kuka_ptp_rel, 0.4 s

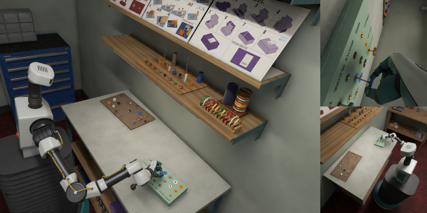R joints 23 62 90 95 -49 -103, 599 -490 74, 81 -20 -56, 26 97 3, 9, tips 17 29 124, 16 62 126, 7 44 67, -10 42 60, -21 40 54. Torso joints 238. Base. Camera -11 -1204 1189, 49 66 -57, 85 -51 13

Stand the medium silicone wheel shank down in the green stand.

PTP_REL {A1 -1.89, A2 1.46, A3 1.22, A4 1.28, A5 1.72, A6 0.23}
GRIP(0.0)
